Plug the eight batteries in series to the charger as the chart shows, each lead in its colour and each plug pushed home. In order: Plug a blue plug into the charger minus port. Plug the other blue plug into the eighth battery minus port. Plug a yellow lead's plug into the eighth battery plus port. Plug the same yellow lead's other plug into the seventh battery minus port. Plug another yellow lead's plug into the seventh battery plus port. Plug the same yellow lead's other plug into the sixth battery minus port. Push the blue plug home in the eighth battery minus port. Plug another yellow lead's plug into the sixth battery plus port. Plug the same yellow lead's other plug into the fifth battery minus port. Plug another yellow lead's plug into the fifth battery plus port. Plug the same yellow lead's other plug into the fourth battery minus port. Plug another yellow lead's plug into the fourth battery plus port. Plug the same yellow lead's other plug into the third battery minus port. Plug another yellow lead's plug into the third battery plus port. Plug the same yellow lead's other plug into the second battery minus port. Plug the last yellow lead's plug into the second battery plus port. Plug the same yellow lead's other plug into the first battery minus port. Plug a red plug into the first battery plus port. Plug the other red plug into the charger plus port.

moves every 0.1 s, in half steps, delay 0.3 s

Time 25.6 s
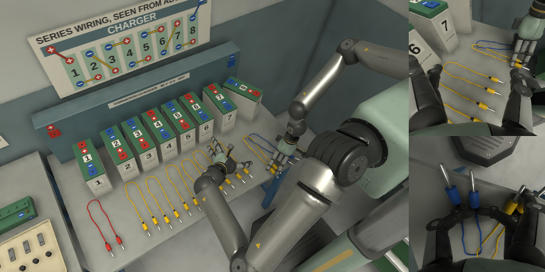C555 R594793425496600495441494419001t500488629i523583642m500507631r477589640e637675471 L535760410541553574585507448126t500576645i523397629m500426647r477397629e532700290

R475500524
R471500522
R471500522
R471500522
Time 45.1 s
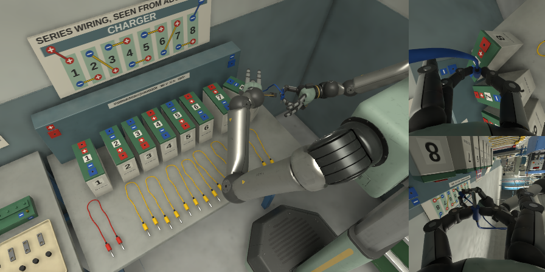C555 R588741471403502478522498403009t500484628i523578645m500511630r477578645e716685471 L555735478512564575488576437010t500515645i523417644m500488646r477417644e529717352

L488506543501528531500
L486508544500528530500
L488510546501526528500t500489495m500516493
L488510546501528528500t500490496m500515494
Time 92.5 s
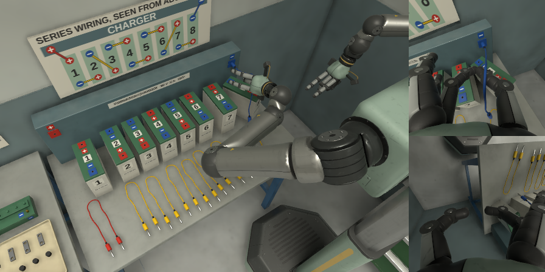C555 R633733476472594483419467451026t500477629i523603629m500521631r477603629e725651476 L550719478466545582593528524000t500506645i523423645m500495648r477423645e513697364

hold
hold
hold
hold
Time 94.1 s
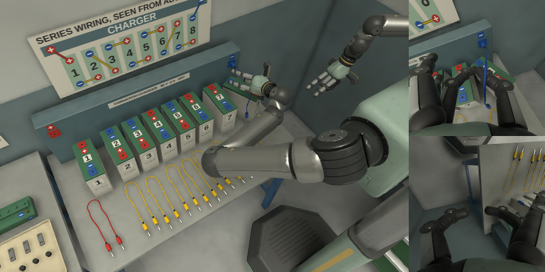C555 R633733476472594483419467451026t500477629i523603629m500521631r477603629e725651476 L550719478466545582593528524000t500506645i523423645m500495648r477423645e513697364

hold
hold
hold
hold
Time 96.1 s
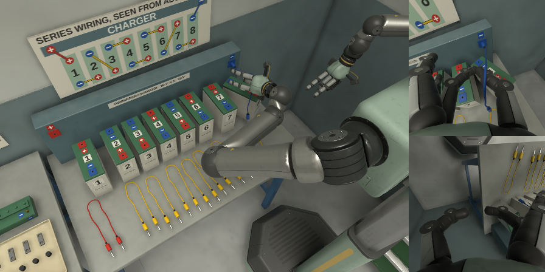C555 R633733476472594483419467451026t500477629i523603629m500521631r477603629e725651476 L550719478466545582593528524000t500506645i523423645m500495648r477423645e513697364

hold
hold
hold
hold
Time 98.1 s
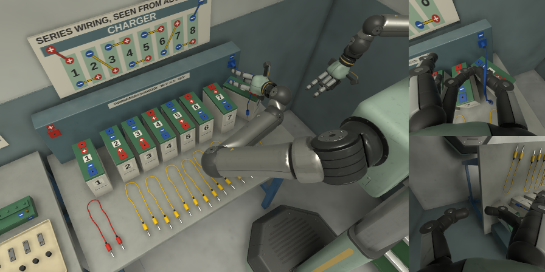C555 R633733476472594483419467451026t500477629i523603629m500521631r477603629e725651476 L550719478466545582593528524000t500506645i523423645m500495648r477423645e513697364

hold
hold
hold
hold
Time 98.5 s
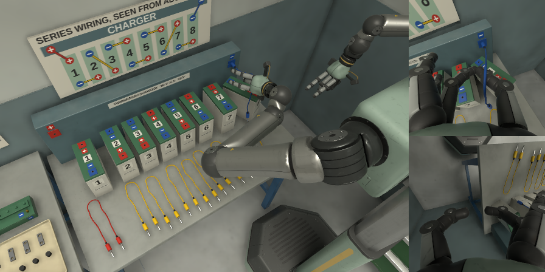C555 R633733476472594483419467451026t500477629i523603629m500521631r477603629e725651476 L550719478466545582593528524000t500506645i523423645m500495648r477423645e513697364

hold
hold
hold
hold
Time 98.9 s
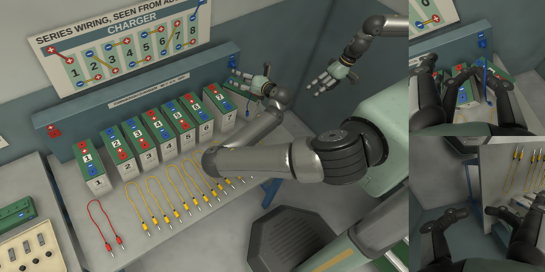C555 R633733476472594483419467451026t500477629i523603629m500521631r477603629e725651476 L550719478466545582593528524000t500506645i523423645m500495648r477423645e513697364

hold
hold
hold
hold
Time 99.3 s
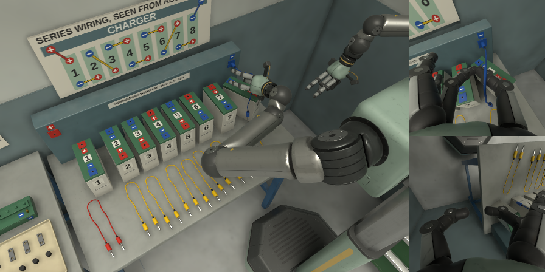C555 R633733476472594483419467451026t500477629i523603629m500521631r477603629e725651476 L550719478466545582593528524000t500506645i523423645m500495648r477423645e513697364

hold
hold
hold
hold
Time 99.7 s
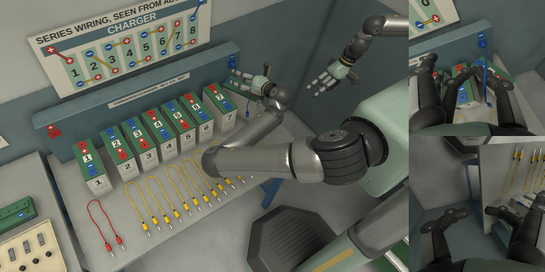C555 R633733476472594483419467451026t500477629i523603629m500521631r477603629e725651476 L550719478466545582593528524000t500506645i523423645m500495648r477423645e513697364

hold
hold
hold
hold
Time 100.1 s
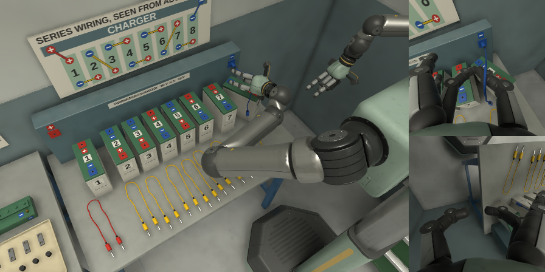C555 R633733476472594483419467451026t500477629i523603629m500521631r477603629e725651476 L550719478466545582593528524000t500506645i523423645m500495648r477423645e513697364

hold
hold
hold
hold
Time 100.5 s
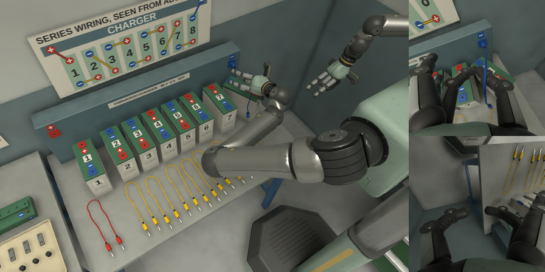C555 R633733476472594483419467451026t500477629i523603629m500521631r477603629e725651476 L550719478466545582593528524000t500506645i523423645m500495648r477423645e513697364

hold
hold
hold
hold
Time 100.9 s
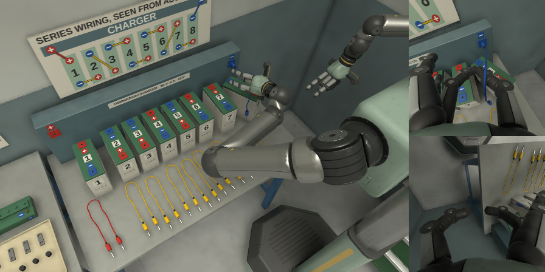C555 R633733476472594483419467451026t500477629i523603629m500521631r477603629e725651476 L550719478466545582593528524000t500506645i523423645m500495648r477423645e513697364

hold
hold
hold
hold
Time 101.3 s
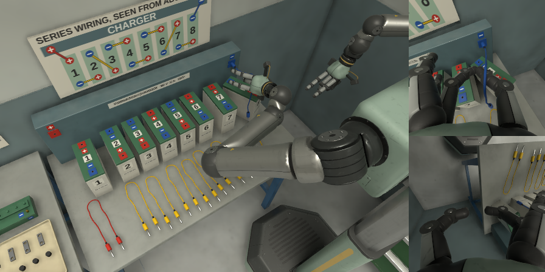C555 R633733476472594483419467451026t500477629i523603629m500521631r477603629e725651476 L550719478466545582593528524000t500506645i523423645m500495648r477423645e513697364

hold
hold
hold
hold
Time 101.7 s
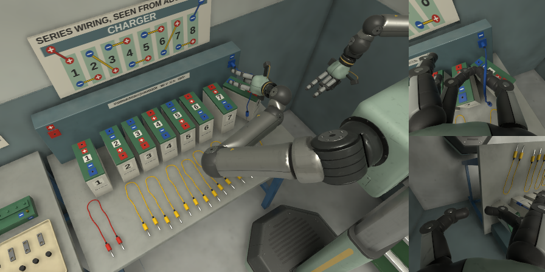C555 R633733476472594483419467451026t500477629i523603629m500521631r477603629e725651476 L550719478466545582593528524000t500506645i523423645m500495648r477423645e513697364

hold
hold
hold
hold
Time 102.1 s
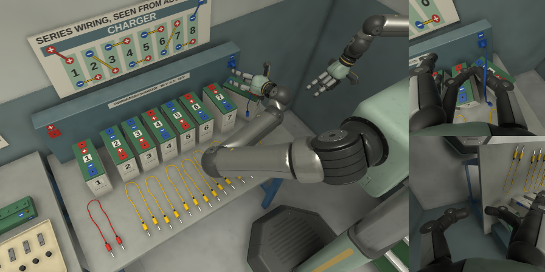C555 R633733476472594483419467451026t500477629i523603629m500521631r477603629e725651476 L550719478466545582593528524000t500506645i523423645m500495648r477423645e513697364

hold
hold
hold
hold
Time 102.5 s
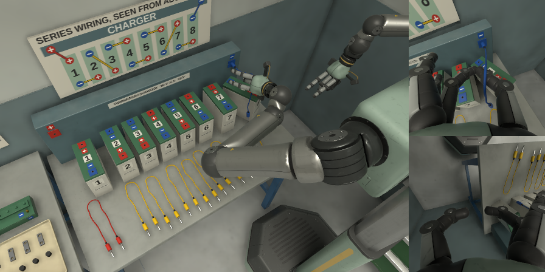C555 R633733476472594483419467451026t500477629i523603629m500521631r477603629e725651476 L550719478466545582593528524000t500506645i523423645m500495648r477423645e513697364

hold
hold
hold
hold
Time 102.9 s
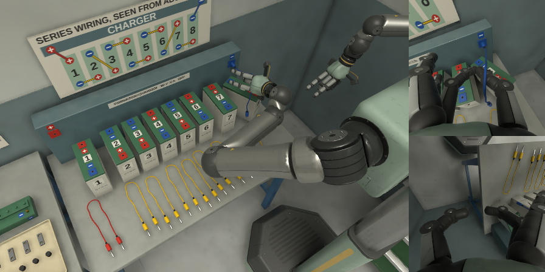C555 R633733476472594483419467451026t500477629i523603629m500521631r477603629e725651476 L550719478466545582593528524000t500506645i523423645m500495648r477423645e513697364

hold
hold
hold
hold
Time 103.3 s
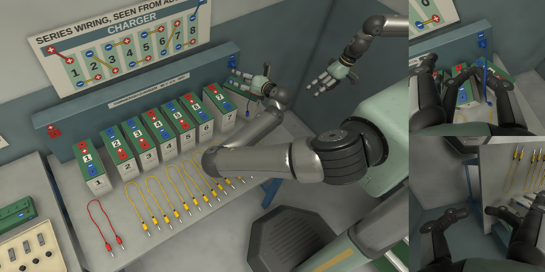C555 R633733476472594483419467451026t500477629i523603629m500521631r477603629e725651476 L550719478466545582593528524000t500506645i523423645m500495648r477423645e513697364

hold
hold
hold
hold
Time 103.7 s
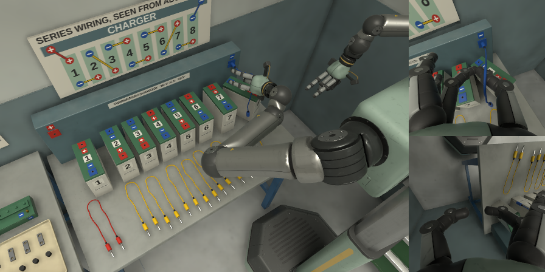C555 R633733476472594483419467451026t500477629i523603629m500521631r477603629e725651476 L550719478466545582593528524000t500506645i523423645m500495648r477423645e513697364

hold
hold
hold
hold
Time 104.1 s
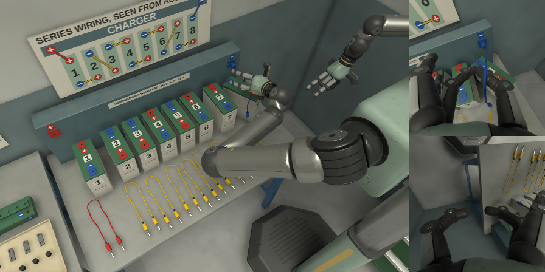C555 R633733476472594483419467451026t500477629i523603629m500521631r477603629e725651476 L550719478466545582593528524000t500506645i523423645m500495648r477423645e513697364

hold
hold
hold
hold
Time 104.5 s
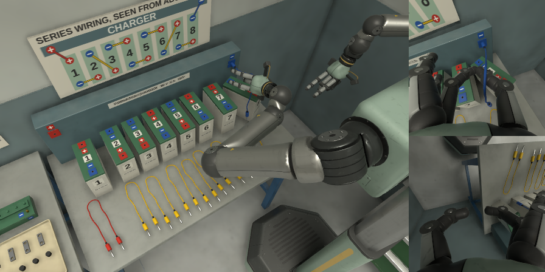C555 R633733476472594483419467451026t500477629i523603629m500521631r477603629e725651476 L550719478466545582593528524000t500506645i523423645m500495648r477423645e513697364

hold
hold
hold
hold
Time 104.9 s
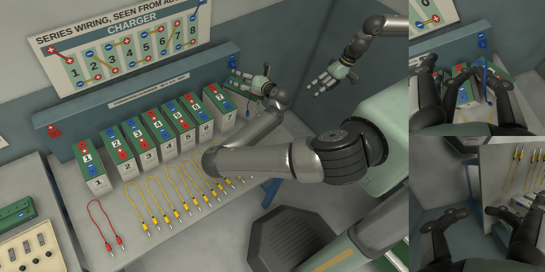C555 R633733476472594483419467451026t500477629i523603629m500521631r477603629e725651476 L550719478466545582593528524000t500506645i523423645m500495648r477423645e513697364

hold
hold
hold
R487500502500492508500t500498500m500502500 L503480494
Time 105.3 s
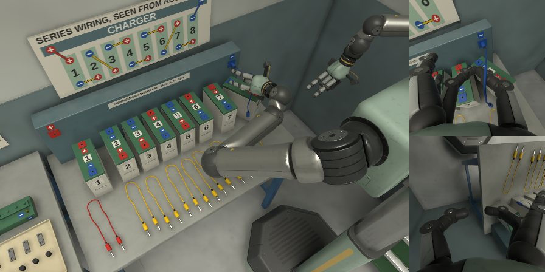C555 R633733476472594483419467451026t500477629i523603629m500521631r477603629e725651476 L550719478466545582593528524000t500506645i523423645m500495648r477423645e513697364

R476502508501486517500 L503464494
R465506514502478527500 L504456493
R455508516504474534500 L505454491
R450508519507472539500 L502452491
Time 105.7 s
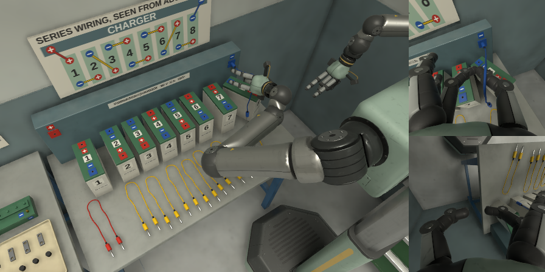C555 R632733476470594483421465450026t500477629i523603629m500521631r477603629e725651476 L550717478466545583593528524000t500506645i523423645m500495648r477423645e513696364

R446508521510472542500 L502452491
R446508521513472542500 L503454494
R444510519513474542500 L503456497
R444510519514476543500 L503460506
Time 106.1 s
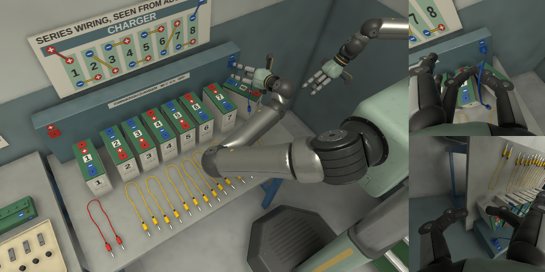C555 R622735480452585478441451436030t500476629i523603629m500523631r477603629e726654475 L551708477466545582593528523000t500506645i523423645m500495648r477423645e513697364

R444510519517476543500e480524506 L505464513
R446510521519478545500 L504474520
R446508521520482543500 L501482523
R444510519522484544500 L501486525
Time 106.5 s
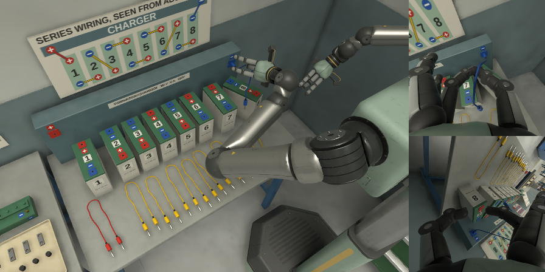C555 R610737485433569474472444422030t500475629i523603629m500523631r477603629e725660475 L551699478466545582593528523000t500506645i523423645m500495648r477423645e517701366

R443510518523486546500 L502488527
R443512518524488544500 L501492528
R441510519524490544500 L501494528
R441510519524492544500 L500494527
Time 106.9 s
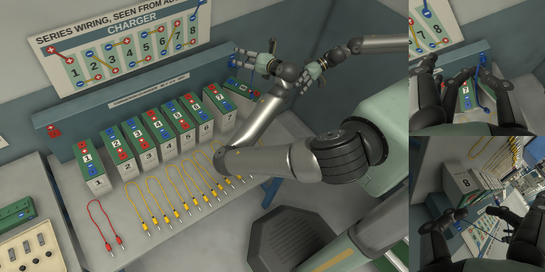C555 R598739490417549471502452412030t500475629i523603629m500523631r477603629e718667477 L552695484466545582593528523000t500506645i523423645m500495648r477423645e523705371

R444510519524496544500 L500492527
R447510519524498542500 L501492528
R451508515523500537500 L501492528
R461506510520502529500 L501492528
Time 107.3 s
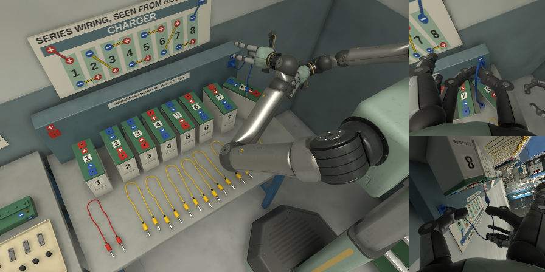C555 R585741495408525471523473406030t500475629i523603629m500523631r477603629e708679477 L552694491466545583593528523000t500506645i523423645m500495648r477423645e528707376

R475504507514502521500 L501492528
R487500502 L501492525
L501492523
L502494513
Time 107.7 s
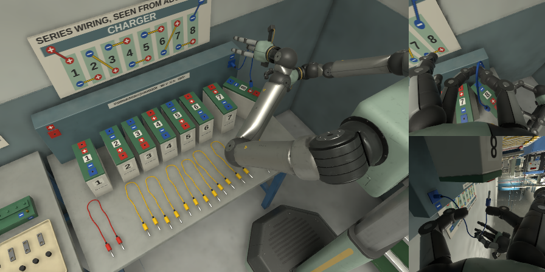C555 R575743499404504472528496404030t500475629i523603629m500523631r477603629e695691475 L552693498466545583593528523000t500506645i523423645m500495648r477423645e533708381

R500498497
hold
hold
hold
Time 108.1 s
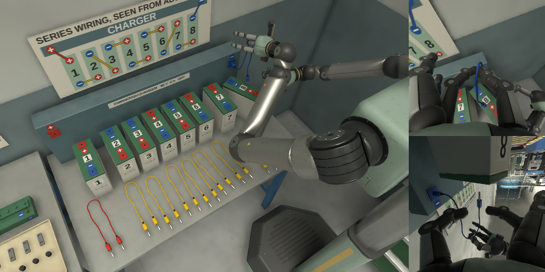C555 R573743500404500472528500404030t500475629i523603629m500523631r477603629e692693474 L552692503466545583593528523000t500506645i523423645m500495648r477423645e536707385

hold
hold
hold
hold
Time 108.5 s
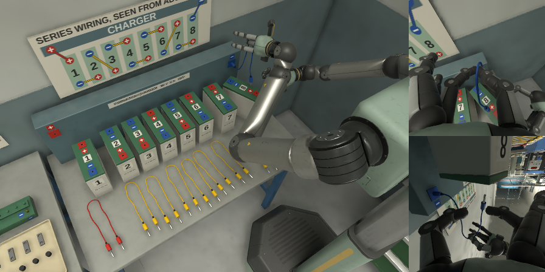C555 R573743500404500472528500404030t500475629i523603629m500523631r477603629e692693474 L552692503466544583593528523000t500506645i523423645m500495648r477423645e536707385

hold
hold
hold
hold
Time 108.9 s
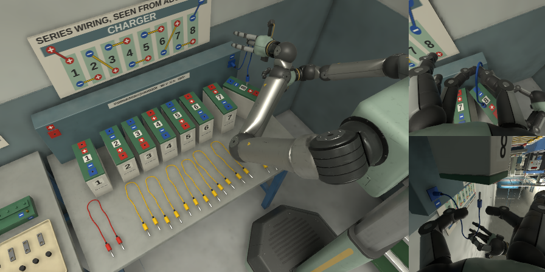C555 R573743500404500472528500404030t500475629i523603629m500523631r477603629e692693474 L552692503466544583593528523000t500506645i523423645m500495648r477423645e536707384

hold
hold
hold
hold
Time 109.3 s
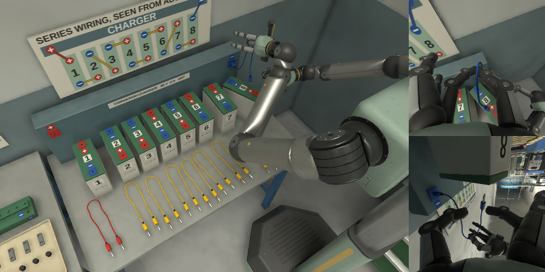C555 R573743500404500472528500404030t500475629i523603629m500523631r477603629e692693474 L552692503466545583593528523000t500506645i523423645m500495648r477423645e536707384

hold
hold
hold
hold
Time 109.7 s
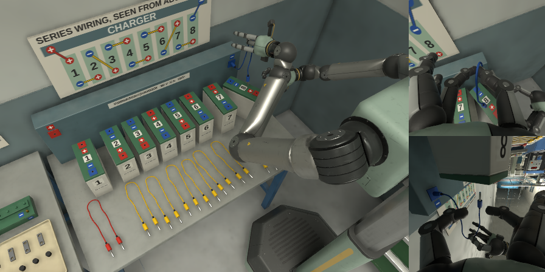C555 R573743500404500472528500404030t500475629i523603629m500523631r477603629e692693474 L552692503466545583593528523000t500506645i523423645m500495648r477423645e536707384

hold
hold
hold
hold
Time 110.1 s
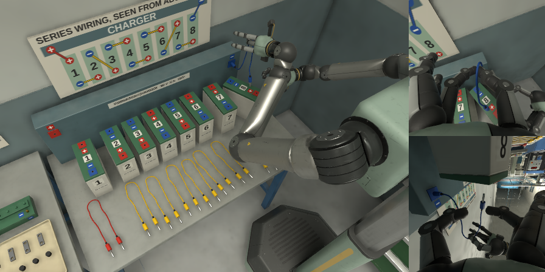C555 R573743500404500472528500404030t500475629i523603629m500523631r477603629e692693474 L552692503466545583593528523000t500506645i523423645m500495648r477423645e536707384

hold
hold
hold
hold
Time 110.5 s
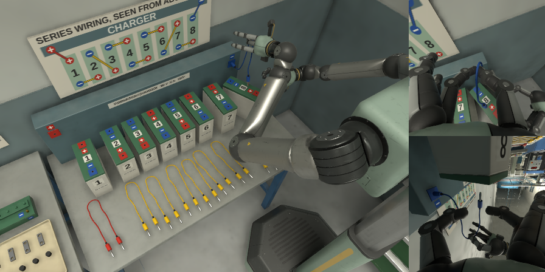C555 R573743500404500472528500404030t500475629i523603629m500523631r477603629e692693474 L552692503466545583593528523000t500506645i523423645m500495648r477423645e536707384

hold
hold
hold
hold
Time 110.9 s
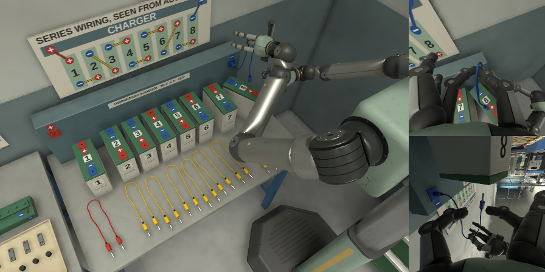C555 R573743500404500472528500404030t500475629i523603629m500523631r477603629e692693474 L552692503466545583593528523000t500506645i523423645m500495648r477423645e536707384

hold
hold
hold
hold
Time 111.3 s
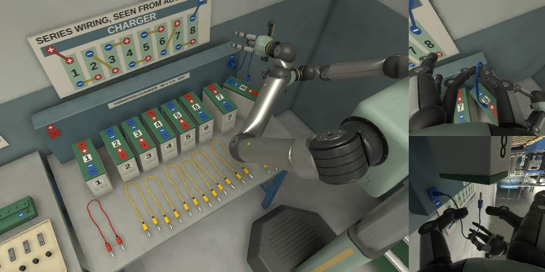C555 R573743500404500472528500404030t500475629i523603629m500523631r477603629e692693474 L552692503466545583593528523000t500506645i523423645m500495648r477423645e536707384

hold
hold
hold
hold
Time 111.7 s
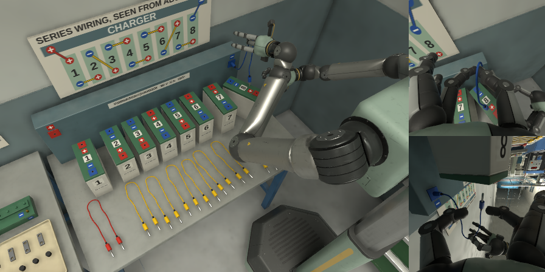C555 R573743500404500472528500404030t500475629i523603629m500523631r477603629e692693474 L552692503466545583593528523000t500506645i523423645m500495648r477423645e536707384

hold
hold
hold
hold
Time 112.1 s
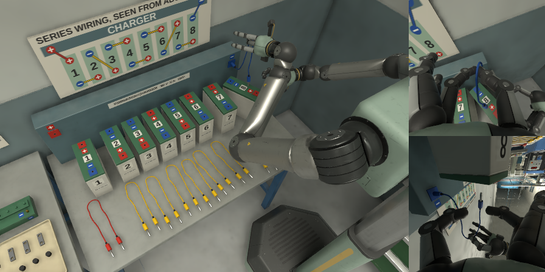C555 R573743500404500472528500404030t500475629i523603629m500523631r477603629e692693474 L552692503466545583593528523000t500506645i523423645m500495648r477423645e536707384

hold
hold
hold
hold
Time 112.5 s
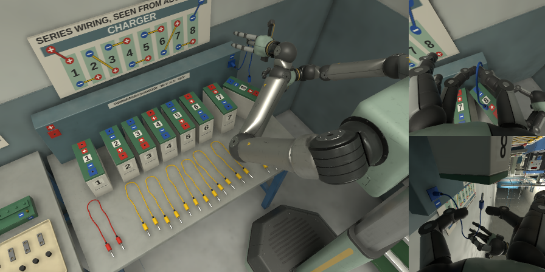C555 R573743500404500472528500404030t500475629i523603629m500523631r477603629e692693474 L552692503466545583593528523000t500506645i523423645m500495648r477423645e536707384

hold
hold
hold
hold
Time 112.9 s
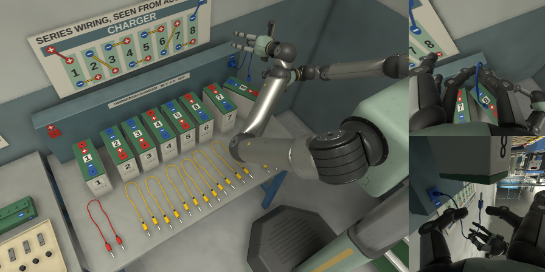C555 R573743500404500472528500404030t500475629i523603629m500523631r477603629e692693474 L552692503466545583593528523000t500506645i523423645m500495648r477423645e536707384

hold
hold
hold
hold
